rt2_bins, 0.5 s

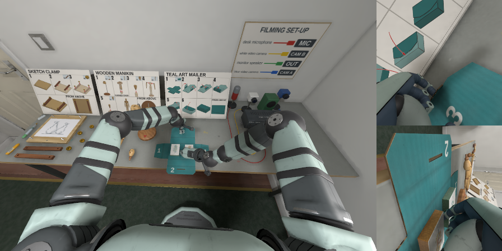R 465 21 9, 64 2 -77, -2 100 1, 48, tips 7 -2 104, 10 81 105, 5 36 62, -8 34 54. L 620 65 15, -7 1 -100, -99 13 7, 31, tips 13 -10 91, 13 -70 92, 5 -37 63, -8 -34 56. Base. Camera 129 4 664, 63 3 -78, 5 -100 0

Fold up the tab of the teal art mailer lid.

0 128 128 128 128 128 128 105 128 128 128 128 128 128 128 128 128 128 128 128 108 128 169 128 128 128 162 128 128 128 129 129 128 128 128 128 128 128 128 128 128 128
